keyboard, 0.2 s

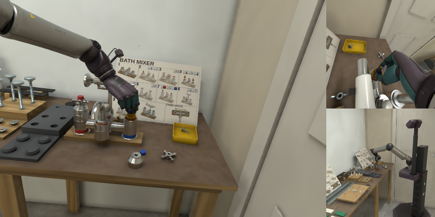R -83 277 659, 20 95 25, 85 -4 -52, 7, tips 16 31 124, 16 60 125, 7 45 63, -10 43 56, -22 42 51. Base. Camera 407, 4 36 93, 99 -12 0

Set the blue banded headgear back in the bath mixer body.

> x7
